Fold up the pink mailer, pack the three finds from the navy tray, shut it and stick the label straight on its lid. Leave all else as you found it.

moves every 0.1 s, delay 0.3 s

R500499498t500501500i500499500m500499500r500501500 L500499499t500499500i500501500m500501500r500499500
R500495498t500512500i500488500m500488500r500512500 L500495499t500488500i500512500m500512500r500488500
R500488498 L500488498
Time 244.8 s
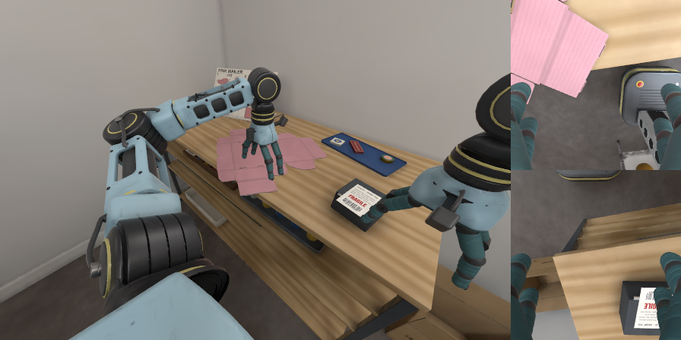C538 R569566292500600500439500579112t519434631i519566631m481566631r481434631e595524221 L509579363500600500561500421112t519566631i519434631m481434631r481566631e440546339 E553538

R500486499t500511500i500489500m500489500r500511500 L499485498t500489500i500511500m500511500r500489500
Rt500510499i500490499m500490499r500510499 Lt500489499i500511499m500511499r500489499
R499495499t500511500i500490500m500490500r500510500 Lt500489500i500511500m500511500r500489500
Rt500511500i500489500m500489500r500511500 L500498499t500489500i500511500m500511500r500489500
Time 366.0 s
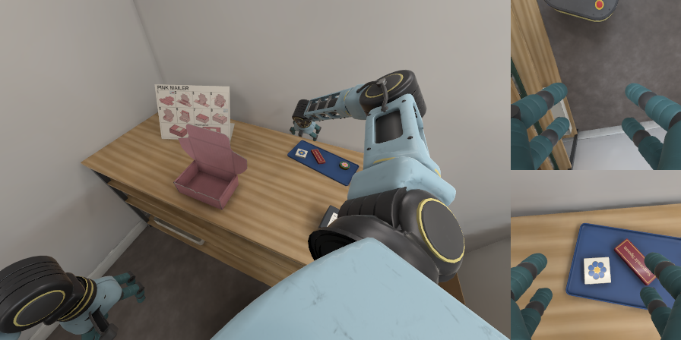C548 R564627426529579554588500452086t519449631i519551631m481552631r481448631e574543336 L429627261500600499442500419051t519534631i519467631m481466631r481534631e393576194 E459548

R497499497501504509500
R493500497503510520500e508499496
R489499497504517533500e513499494
R483496498506524547500e520500490
R477490501508532561500e526504487
R472480506509540573500e531509482
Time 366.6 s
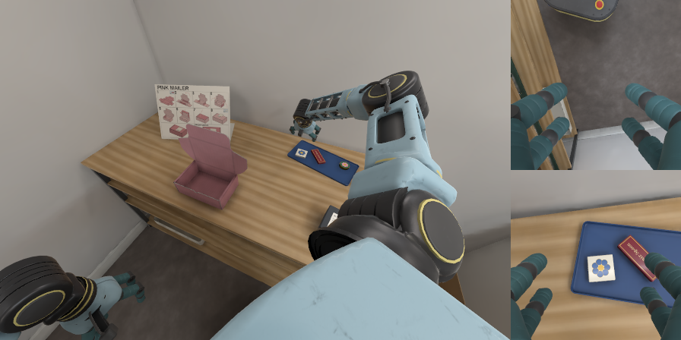C548 R563627426523581554584512447086t519449631i519551631m481552631r481448631e576543335 L429627261500600499442500419051t519534631i519467631m481466631r481534631e393576194 E459548

R471467513509548585500e532516480
R476454519509555596500e531524478
R488445525508561606500
R506445526505566614500e525538478
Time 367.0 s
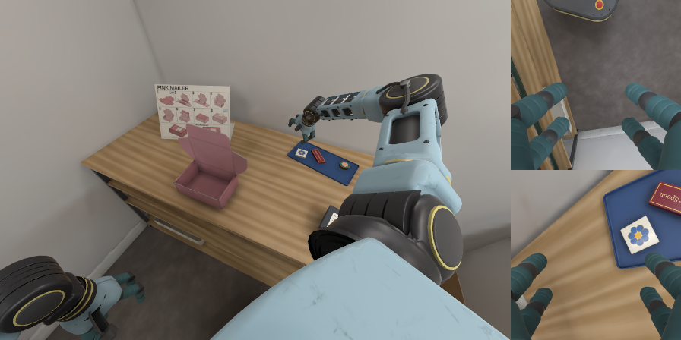C548 R555624427487580559534559427086t519449631i519551631m481552631r481448631e585545330 L429627261500600499442500419051t519534631i519467631m481466631r481534631e393575194 E459548

R525455523502570620500e518550479
R540475516497573624500e510557482
R540497507491573630500e498558489
R531514500489570633500e487552497
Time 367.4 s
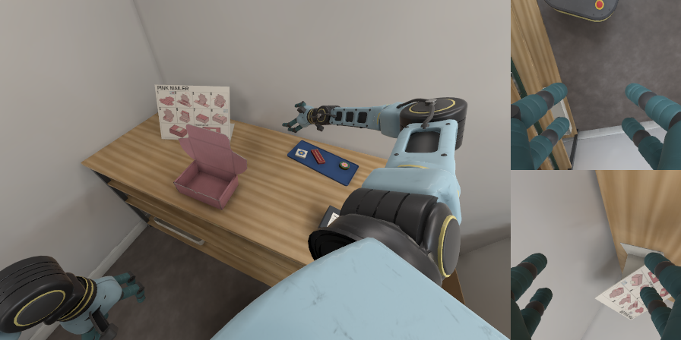C548 R550607437463539584420533450086t519449631i519551631m481552631r481448631e594555323 L429627261500600499442500419051t519534631i519467631m481466631r481534631e393576194 E459548

R521521494491566628500e482540502
R515523488494562615500e481529506
R511523483497560601500e482519507
R507523478497558587500e484513508
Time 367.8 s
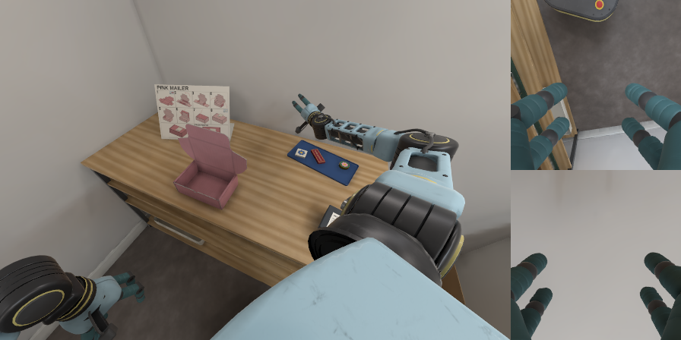C548 R564604441504521598455413520086t519449631i519551631m481552631r481448631e592571321 L429627261500600499442500418051t519534631i519467631m481466631r481534631e393576194 E459548

R501521474497555575500e485509508
R494520472496551564500e486507508
R489517472495547553500e487505507
R486514474494541543500e488504507
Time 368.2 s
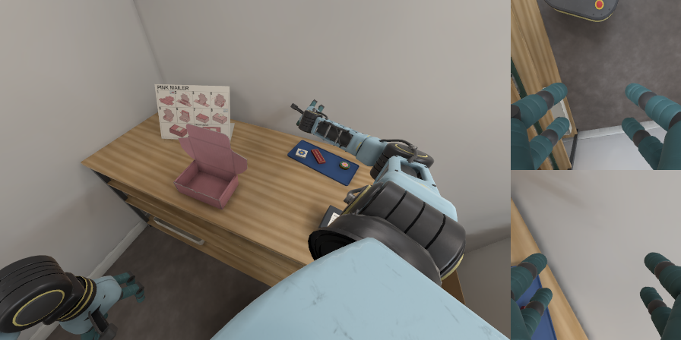C548 R568612436529547583572432513086t519449631i519551631m481552631r481448631e587576323 L429627261500600499442500419051t519534631i519467631m481466631r481534631e393576194 E459548

R486510477494534534500e490503506
R488507481495526525500e492503504
R491504486497518517500e494502503
R495501491498510509500
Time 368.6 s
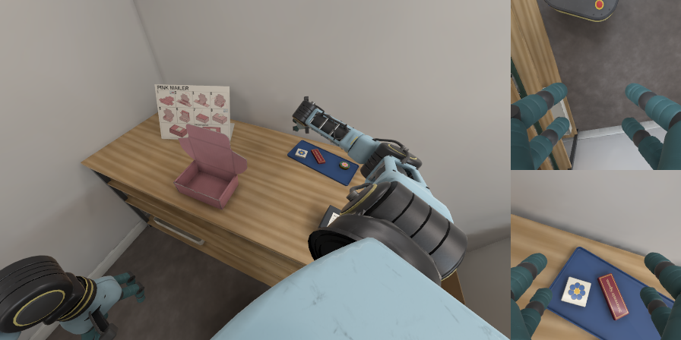C548 R565619427532570563594483471086t519449631i519551631m481552631r481448631e584578325 L429627261500600499442500419051t519534631i519467631m481466631r481534631e393576194 E459548

hold
hold
hold
R501501500
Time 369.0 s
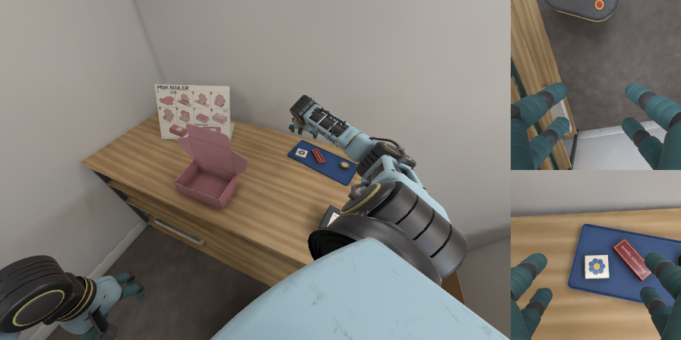C548 R562621423530578554588500453086t519449631i519551631m481552631r481448631e583578325 L429627261500600499442500419051t519534631i519467631m481466631r481534631e393576194 E459548

R505510506
R508519512500500501500
R507518511
R505511507
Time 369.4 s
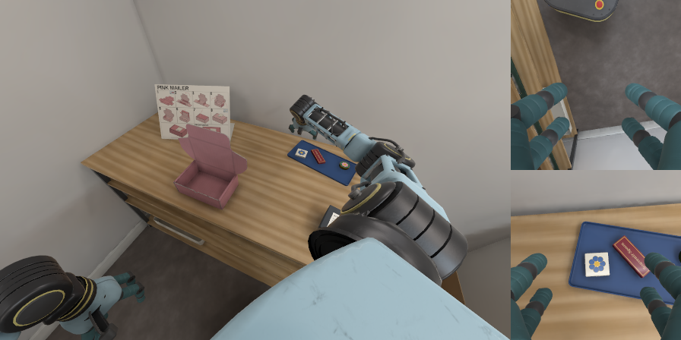C548 R562623424530579554588500452086t519449631i519551631m481552631r481448631e582578326 L429627261500600499442500419051t519534631i519467631m481466631r481534631e393576194 E459548

hold
hold
hold
hold
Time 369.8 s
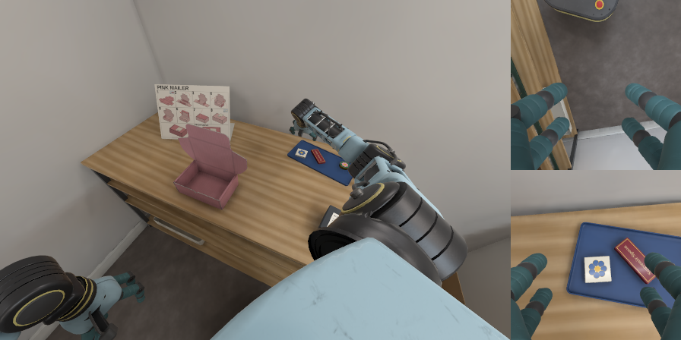C548 R564627426529579554588500452086t519449631i519551631m481552631r481448631e579580326 L429627261500600499442500419051t519534631i519467631m481466631r481534631e393576194 E459548

hold
L500500499
R500503498e499505501 L500504499e500505501
R500511498e499512501 L500512498e500512501
R500520498e499521501 L500521498e500521500
R500529499e498528500 L500529499e501527500
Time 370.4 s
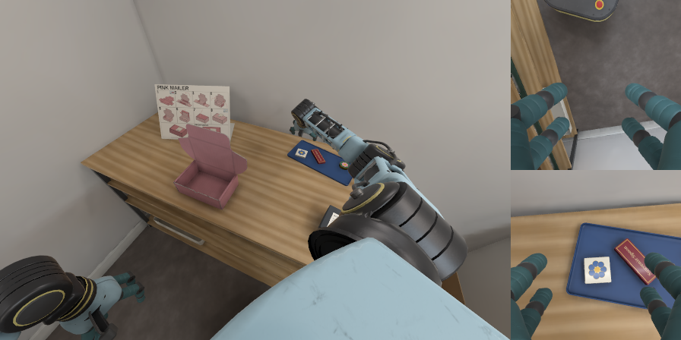C548 R564627426529579554588500452086t519449631i519551631m481552631r481448631e579580326 L429627261500600499442500418051t519534631i519467631m481466631r481534631e393576194 E459548

R500532499e497530500 L500533499e501530500
R500530499e498529500 L500531499e501529500
R500527498e499528500 L500528498e500528500
R500526498e499528500 L500527498e500527500
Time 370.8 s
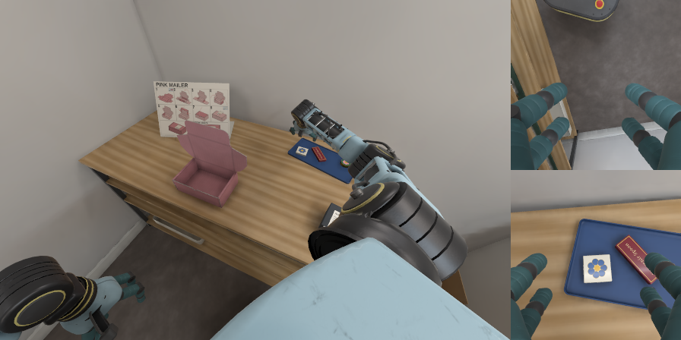C548 R564628426529579554588500452086t519449631i519551631m481552631r481448631e579582326 L429628261500600499442500418051t519534631i519467631m481466631r481534631e393577194 E459548

R500525498e499527501 L500526498e500527501
R499524499e499527501 L500525499e500526501
R499518499e500524501 L500519499e499524501
L500511499
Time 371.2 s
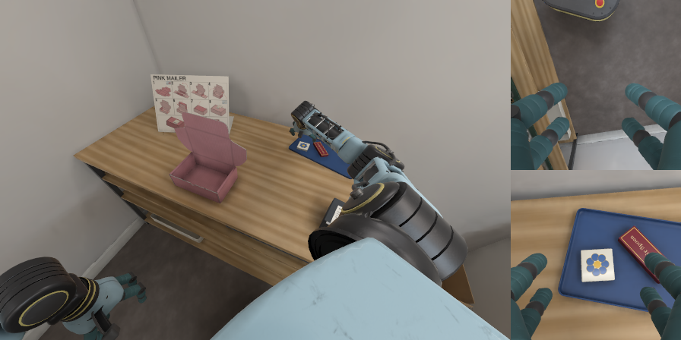C548 R564629426529579554588500452086t519449631i519551631m481552631r481448631e579581326 L429629261500600499442500419051t519534631i519467631m481466631r481534631e393576194 E459548

R500503498
hold
hold
hold
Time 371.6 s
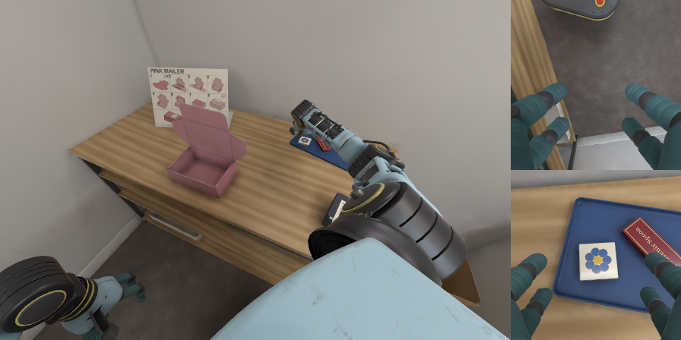C548 R564627426529579554588500452086t519449631i519551631m481552631r481448631e579580326 L429627261500600499442500419051t519534631i519467631m481466631r481534631e393576194 E459548

R501501501
R508507511500498499500
R515514521500497499500
R518521527501496499500
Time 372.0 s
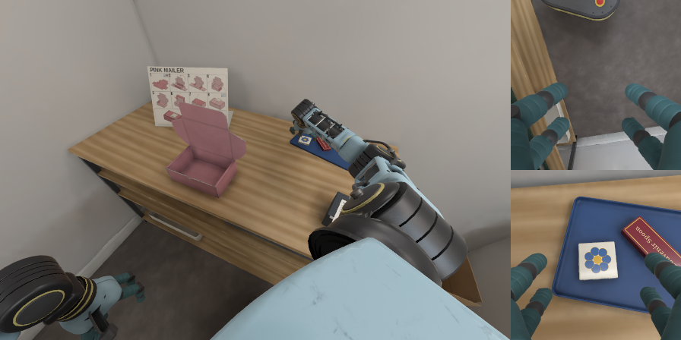C548 R564627427529579554588500452086t519449631i519551631m481552631r481448631e579580327 L429627261500600499442500419051t519534631i519467631m481466631r481534631e393576194 E459548

R517526526501496499500
R511529518
R506529509
R502521503
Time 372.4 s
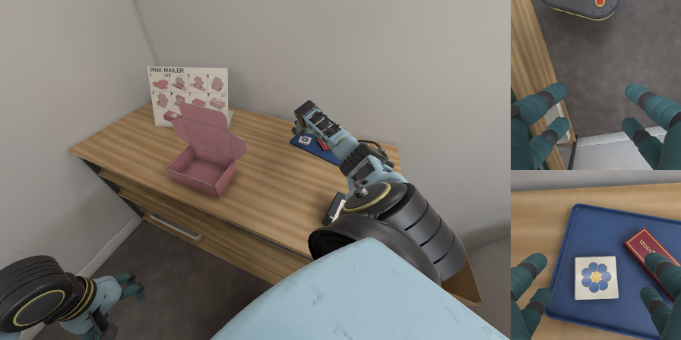C548 R569633434528579555589500455086t519449631i519551631m481552631r481448631e572582330 L429627261500600499442500419051t519534631i519467631m481466631r481534631e393576194 E459548

hold
hold
hold
Rr500498500
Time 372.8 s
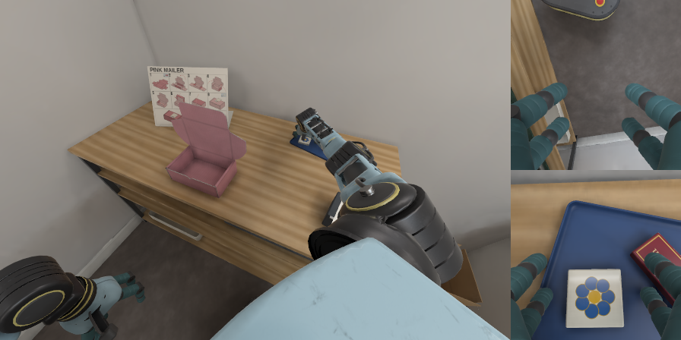C548 R571641437527579555590499456086t519449631i519551631m481552631r481450631e566583332 L429627261500600499442500419051t519534631i519467631m481466631r481534631e393576194 E459548

hold
Rt500511500i500488500m500489500r500512500
hold
Rt500511500i500488500m500489500r500512500
Rt500511500i500488500m500489500r500512500 L500500499
Rt500510500i500490500m500489500r500511500
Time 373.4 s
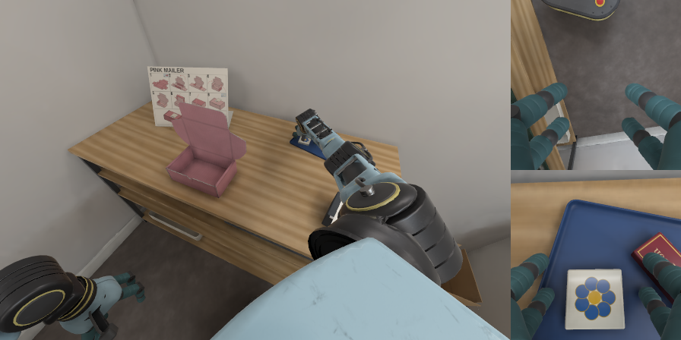C548 R571641437527579556590500456068t519458631i519542631m481545631r481457631e566583332 L429627261500600499442500419051t519534631i519467631m481466631r481534631e393576194 E459548

Rt500505500i500495500m500490500r500505500
Rt500504500i500496500m500495500r500505500
Rm500495500r500504500
Rt500504499i500495499m500495499r500505499
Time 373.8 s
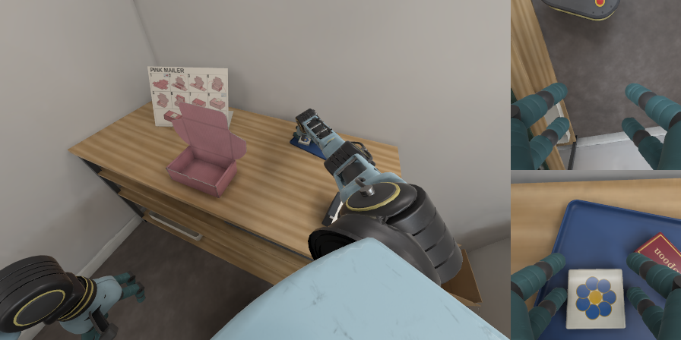C548 R571641437527579556590500456049t519468631i519533631m481535632r481465631e566583332 L429627261500600499442500419051t519534631i519467631m481466631r481534631e393576194 E459548

Rt500507498i500490498m500489498r500511498
Rt500510498i500484497m500483497r500517497
Rt500498501i500502501m500496500r500504501
Rt500495501m500496500
Rt500493501r500505501
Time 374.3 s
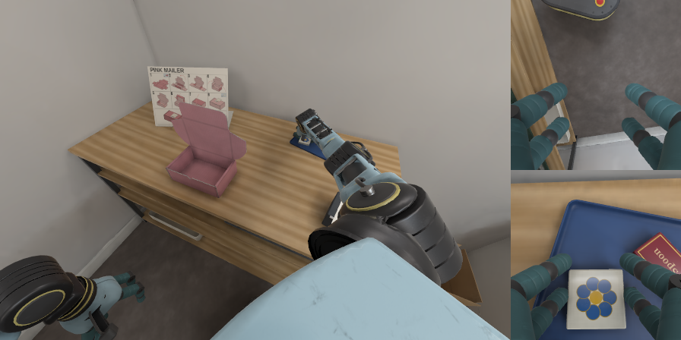C548 R571641437527579556590500456030t519476630i519522629m481534631r481466631e566583332 L429627261500600499442500419051t519534631i519467631m481466631r481534631e393576194 E459548

Ri500505500m500494499r500505500
Rr500506500
Rm500492499r500506499
Rr500507499
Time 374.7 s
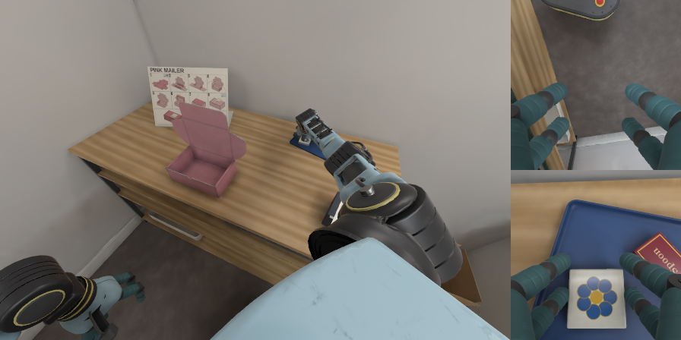C548 R570641437527579556590500456046t519469631i519531631m481535631r481466631e566583332 L429627261500600499442500419051t519534631i519467631m481466631r481534631e393576194 E459548

Rm500491499
hold
Rm500490499r500508499
Rm500489499
Rr500509499
Rm500488499
Rr500510498
Rm500487498
Rr500511498
Rm500486498r500512499
R500498499
R500487498r500513498
R498476495m500485497
R488471480502502501500r500514498
R476473462504504503500m500485497r500515498
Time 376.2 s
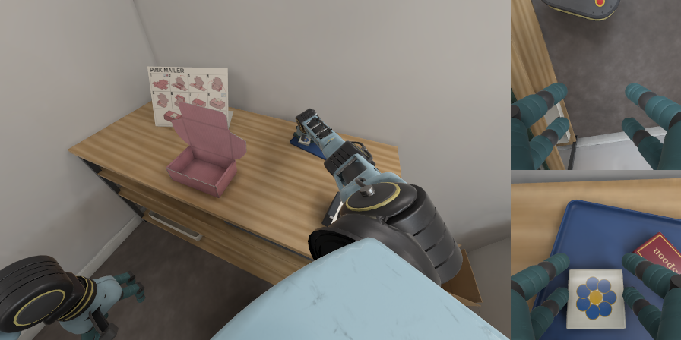C548 R570639437527579555590499456046t519469631i519531631m481533631r481466631e566583331 L429627261500600499442500419051t519534631i519467631m481466631r481534631e393576194 E459548

R463482445506506504500m500485497
R456488436506508504500m500484497r500516497e530521468
R452493432506508504500r500517497e511538464
R452493432506509504500e492553460
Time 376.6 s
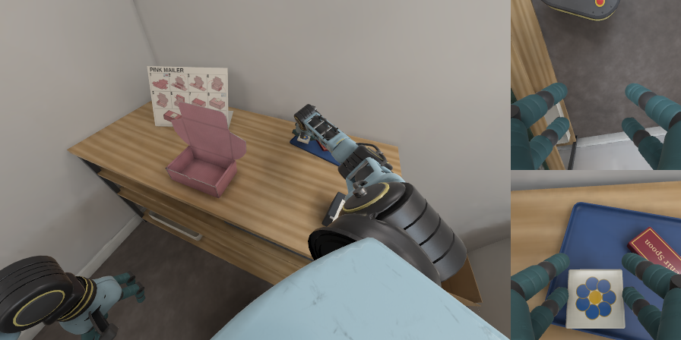C548 R563631426528577558588504453046t519469631i519531631m481533631r481466631e578583326 L429627261500600499442500418051t519534631i519467631m481466631r481534631e393576194 E459548

R454492433506509504500m500483496r500518497e476559457
R454491434506509504500e462560454
R453491435506508504500r500519496e450557452
R451491435506508504500m500482496e440551449
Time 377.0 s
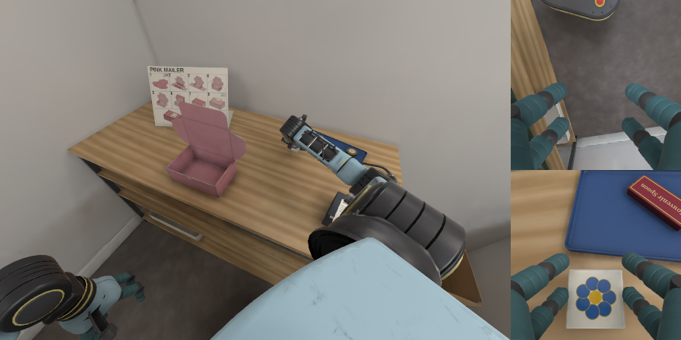C548 R548630407529574560584510447046t519469631i519531631m481533631r481466631e579597313 L429627261500600499442500419051t519534631i519467631m481466631r481534631e393576194 E459548

R449491436505508504500r500520496e433542447
R447490438504507504500e428533445
R444489440504506504500m500481496r500521496e424523443
R443488441504505503500r500521495e422512440
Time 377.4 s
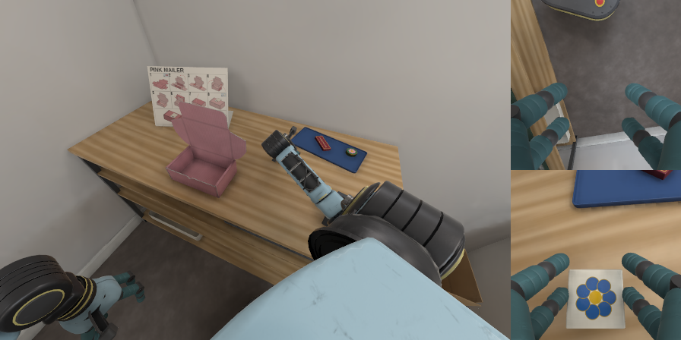C548 R531627384531571563578519441046t519469631i519531631m481533631r481466631e563614297 L429627261500600499442500419051t519534631i519467631m481466631r481534631e393576194 E459548

R441486444503503503500e431503446
R439484447502502503500r500522495e447497461
R436482452501500503500m500480495e463494484
R433481457499498503500r500523494e471494504
